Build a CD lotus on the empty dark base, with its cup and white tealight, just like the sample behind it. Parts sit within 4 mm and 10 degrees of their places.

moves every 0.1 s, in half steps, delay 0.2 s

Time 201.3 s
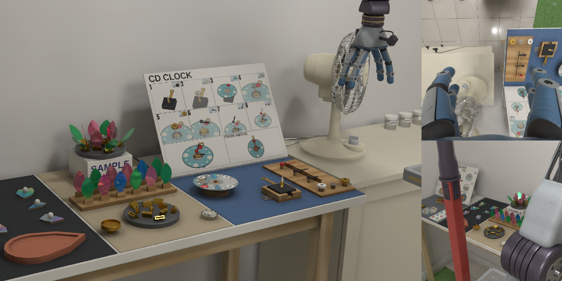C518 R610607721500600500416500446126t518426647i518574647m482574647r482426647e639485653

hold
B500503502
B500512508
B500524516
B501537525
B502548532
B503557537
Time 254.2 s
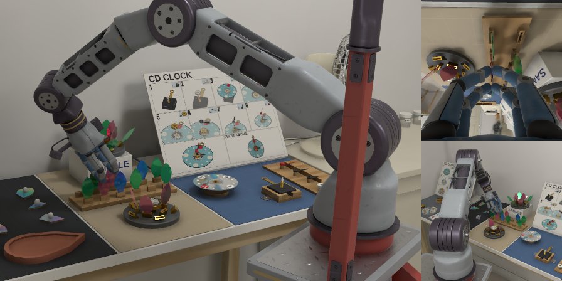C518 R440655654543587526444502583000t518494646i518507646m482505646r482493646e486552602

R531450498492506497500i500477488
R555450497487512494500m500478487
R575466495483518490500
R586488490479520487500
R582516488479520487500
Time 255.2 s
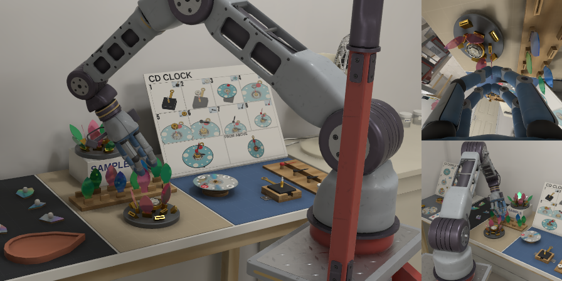C518 R466651650554584501462524589000t518495646i518506646m482504645r482494646e496542608

hold
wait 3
R500502500
R500508498
R502510498
R502510498
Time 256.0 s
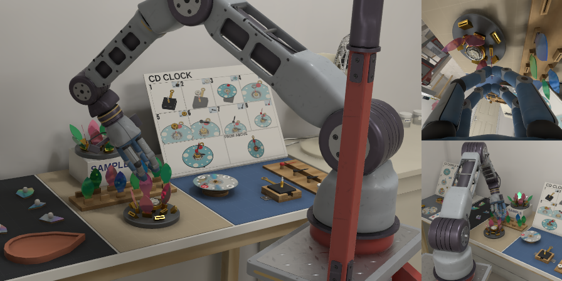C518 R466653650554584501462524589000t518495646i518506646m482504645r482494646e495543608

R500508498
R500510498
R500510498
R500510498
R500508498
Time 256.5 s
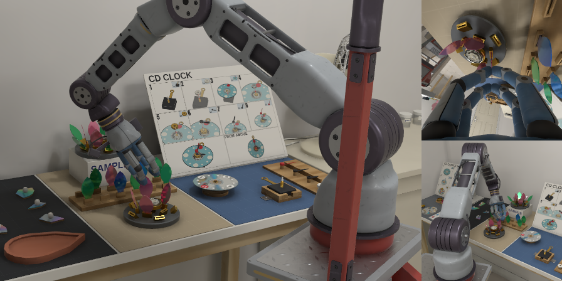C518 R466656649554584501462524589000t518495646i518506646m482504645r482494646e495544608

R500508498
R502508498
hold
hold
R500500500
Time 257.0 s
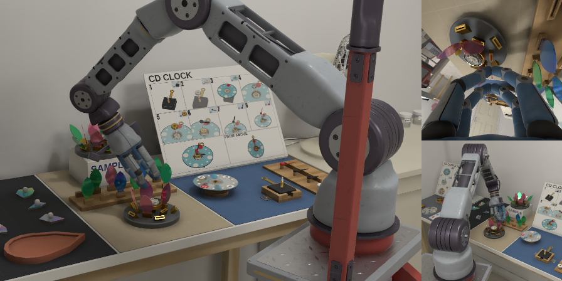C518 R466658649554584501462524589000t518495646i518506646m482504645r482494646e494545609

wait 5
Rt500508496i500488494m500488494r500512494
R500500502t500501500i500499500m500499500r500501500
Rt500499500i500501500m500501500r500499500
R500502502
Rt500499499i500500499m500500499r500500499
Ri500501499m500501499r500499499
Rt500495500i500505500m500504500r500496500
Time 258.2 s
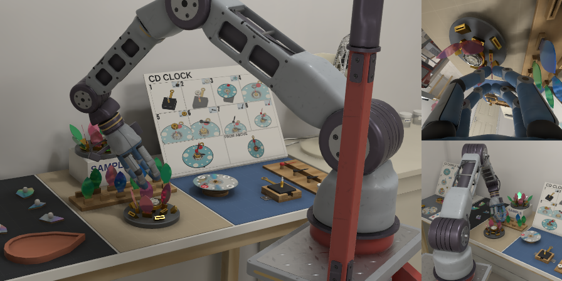C518 R466658649554584501462524589000t518493646i518508646m482506646r482492646e494545609

R500498500t500493500i500507500m500507500r500495500
R496492500t500494501i500505501m500507501r500495501
R490482499
R475464505502498500500
R460448513504496502500
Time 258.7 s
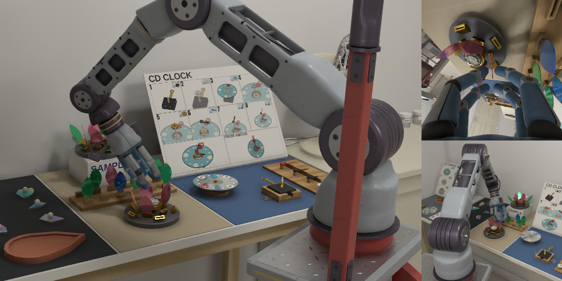C518 R466657649554584501462524589012t518486646i518514646m482512646r482487646e494545608

R436440530511492507500
R420446544521486511500m500501500
R417468554527482513500
R430496558527482513500
R450524558523484511500
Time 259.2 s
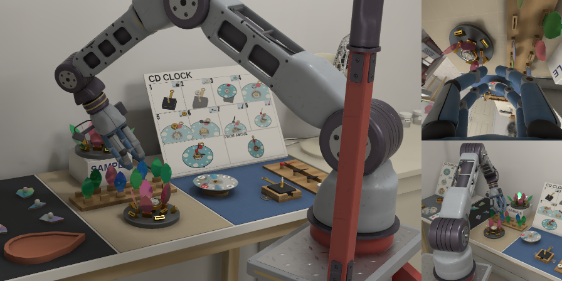C518 R454645655550586510456515588013t518486647i518514647m482514646r482486647e493544606

R468540550517488508500
R486542534511492505500
R500532520
R503516506
hold
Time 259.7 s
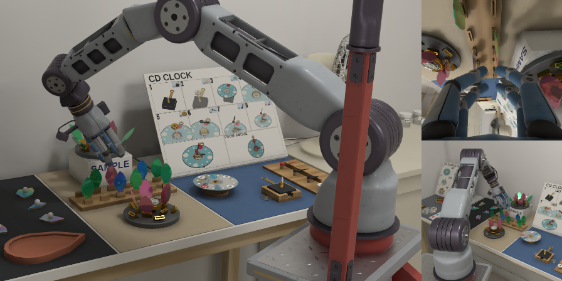C518 R442651668540586531445496583013t518486647i518514647m482514646r482486647e489552607

hold
hold
hold
R502504500
R504510502502498500500
R505518505
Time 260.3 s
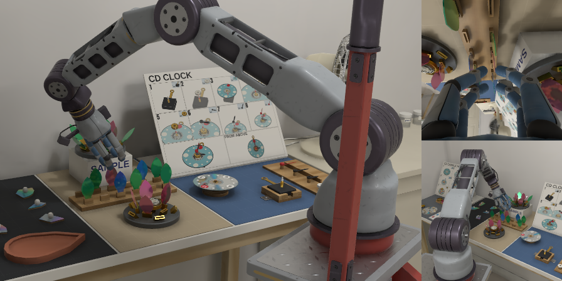C518 R442652669539586531445495583013t518486647i518514647m482514646r482486647e489553607

R507520505t500502500i500498500m500499500r500502500
R505518505t500505500i500495500m500495500r500505500
R505512505
Rt500505500i500495500m500495500r500505500
Rt500505500i500495500m500495500r500505500
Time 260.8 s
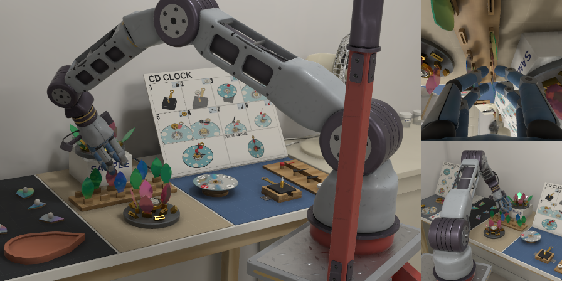C518 R443656670539586532444495583006t518489647i518511647m482511647r482489647e489554608

Rt500505500i500495500m500495500r500505500
Rt500504500i500495500m500495500r500504500
Rt500503498i500494497m500495497r500505497
R500496500t500509494i500485491m500486492r500514492
R500486500t500515491i500477486m500479487r500522487
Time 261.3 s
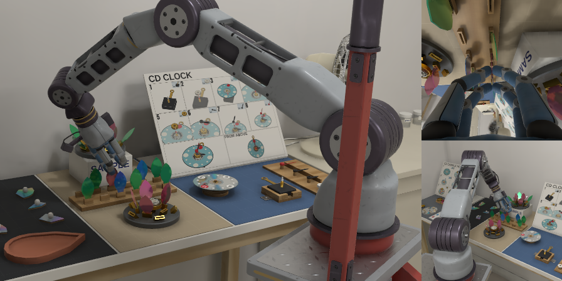C518 R443656670539586532444495583000t518494647i518508648m482507647r482493647e489554608

R502476496500504502500t500516491i500477487m500478487r500523487
R505470493501508506500i500478488m500479488
R514464486502518514500
R523458477503530523500
R530454469504544529500
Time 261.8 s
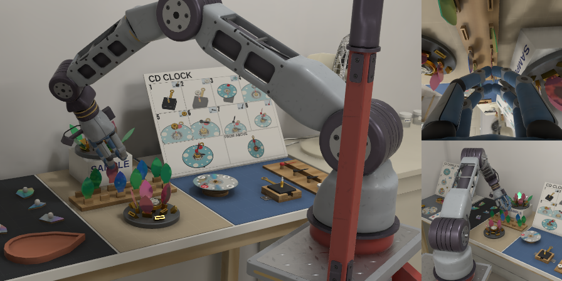C518 R444652669538587531447493585000t518494646i518506646m482505645r482495646e490551608

R535456462504554533500
R539458461502560536500
R541462461500562536500
R541468463496564534500
R539476462494564532500
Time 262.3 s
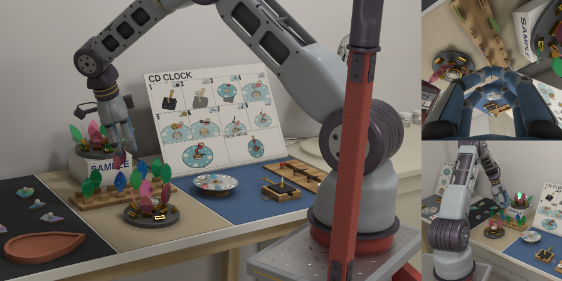C518 R452641660523595520491481598000t518494646i518506646m482505645r482495646e502532604

R538482466492564529500
R536486466489564527500
R536492466487566525500
R536496466485566524500
R534502466481566522500
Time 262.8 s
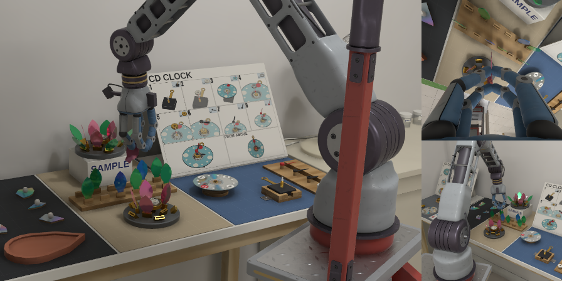C518 R462636650503600504554495584000t518494646i518506646m482505645r482495646e519516600

R534508468479564520500
R532514468476564517500
R532516470474564517500
R532522470472564515500
R530526469470564512500
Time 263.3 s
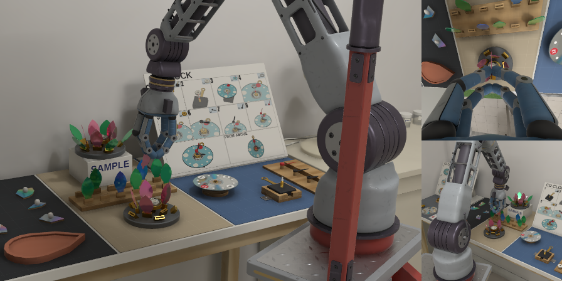C518 R470637642486599491588517545000t518494646i518506646m482505645r482495646e527511600

R528530469467562510500
R526532469465560510500
R526534469463558507500
R524536471465554506500
R519534476467544504500
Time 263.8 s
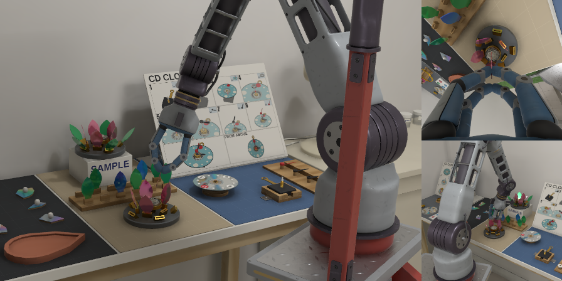C518 R477644634467592477594530486000t518494646i518506646m482505645r482495646e533511605

R512528481473534503500
R508524487482522502500
R503518492490512499500
R500512498496504500500
hold
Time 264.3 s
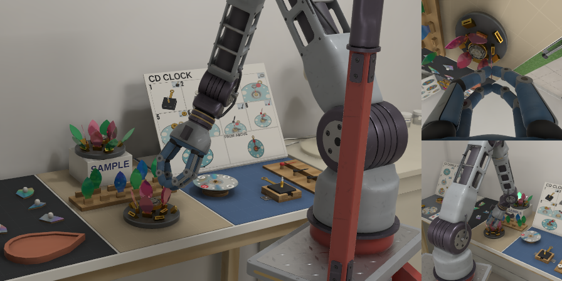C518 R480652629456584468584525451000t518494646i518506646m482506645r482495646e533515612

hold
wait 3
R500502500
R500508500
R498510500
R498510500
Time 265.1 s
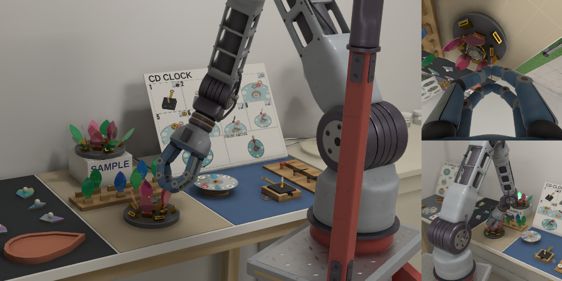C518 R480653629456584468583524450000t518494646i518506646m482506645r482495646e533516614

R498510500
R500510502
R498508502
R498508502
R498510502
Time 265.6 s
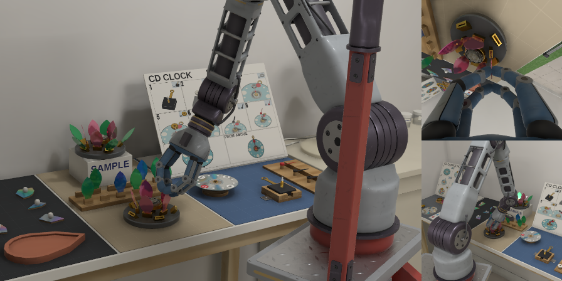C518 R480655629456584468583524450000t518494646i518506646m482506645r482495646e531518615

R498510502
hold
hold
hold
R502502500t500512494i500483491m500484491r500517491
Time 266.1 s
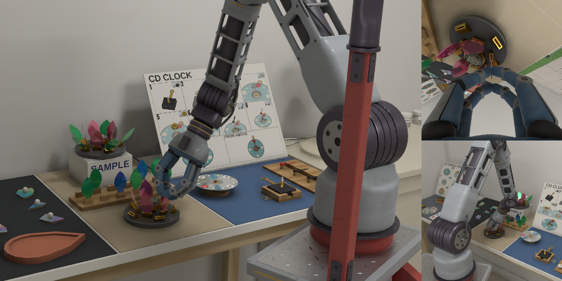C518 R479657629456584468583524450000t518494646i518506646m482506645r482495646e530519616

R502502498t500504498i500494497m500494497r500506497
Rt500499500i500501500m500501500r500499500
hold
Rt500499500
Rt500499500i500501500m500500499r500499500
Rt500497500i500503500m500502500r500498500
R500500500t500494500i500506500m500505500r500494500
R502494502t500494500i500506500m500505501r500494500
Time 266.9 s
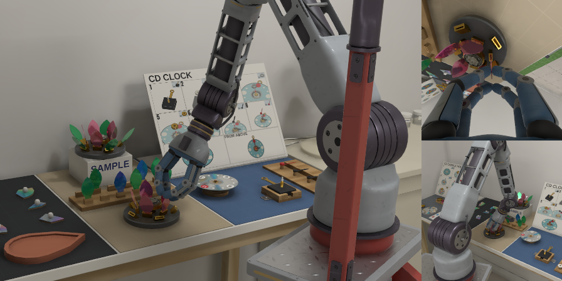C518 R479658629456584468583524450000t518492646i518508646m482508646r482493646e530519616

R505484507m500505501
R512470514500502500500r500497501
R517458526498504498500t500500501
R518448551497508496500
R515448576493514493500r500499500
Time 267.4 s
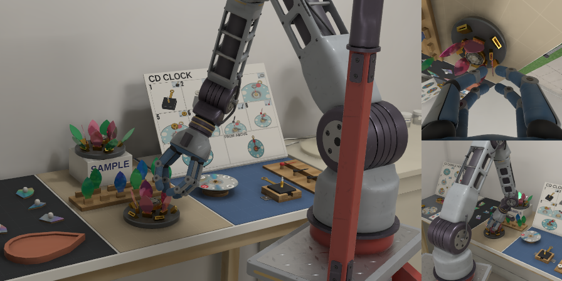C518 R480655630456584468583524450013t518486646i518514646m482513646r482487646e532517615

R512452598489522491500
R506460612487528488500
R497472619488530486500
R491488620488532484500
R482510611488532486500
